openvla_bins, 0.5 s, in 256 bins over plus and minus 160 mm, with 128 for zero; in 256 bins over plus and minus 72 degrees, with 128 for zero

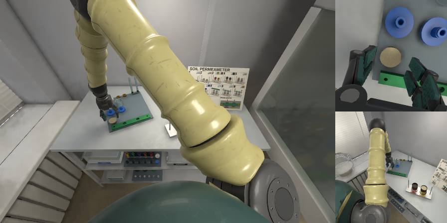R -371 26 867, -1 70 71, 93 -25 26, 68. Head -39 45. Camera 706, 0 -70 -71

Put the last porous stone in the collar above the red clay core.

128 145 145 128 128 128 154 128 128
